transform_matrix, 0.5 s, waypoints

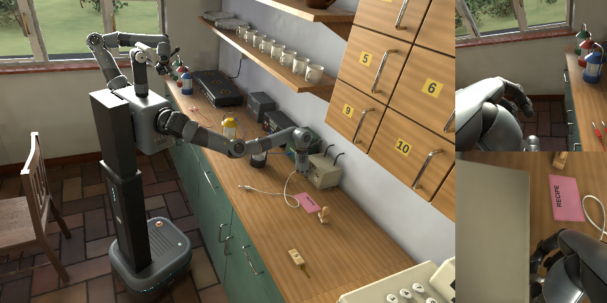R 610 -613 932, 48 15 -86, -69 -54 -48, 0, tips 12 36 106, 25 56 109, 6 45 64, -14 43 57. L 397 284 1235, 41 -5 -91, 3 -100 7, 13, tips 17 -26 107, 26 -67 109, 6 -44 75, -13 -40 67. Base. Camera -611 -1147 1892, 61 55 -57, 70 -71 7
right matrix: 0.541 -0.691 0.480 0.610 -0.826 -0.543 0.150 -0.613 0.157 -0.478 -0.864 0.932; gripper: 0.000; thumb: 0.012 0.036 0.106; index: 0.025 0.056 0.109; middle: 0.006 0.045 0.064; ring: -0.014 0.043 0.057
left matrix: 0.911 0.035 0.412 0.397 0.060 -0.997 -0.047 0.284 0.409 0.068 -0.910 1.235; gripper: 0.013; thumb: 0.017 -0.026 0.107; index: 0.026 -0.067 0.109; middle: 0.006 -0.044 0.075; ring: -0.013 -0.040 0.067
base: 0.000 0.000 0.000

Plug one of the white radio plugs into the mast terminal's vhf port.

right matrix: 0.549 -0.682 0.484 0.608 -0.820 -0.551 0.153 -0.613 0.162 -0.481 -0.862 0.931; thumb: 0.021 0.055 0.095; index: 0.023 0.035 0.094; ring: -0.013 0.043 0.057
left matrix: 0.912 0.035 0.408 0.401 0.060 -0.997 -0.046 0.283 0.406 0.067 -0.912 1.234; thumb: 0.017 -0.025 0.108; index: 0.025 -0.067 0.109; middle: 0.006 -0.044 0.076; ring: -0.013 -0.041 0.067
base: 0.000 0.000 0.003
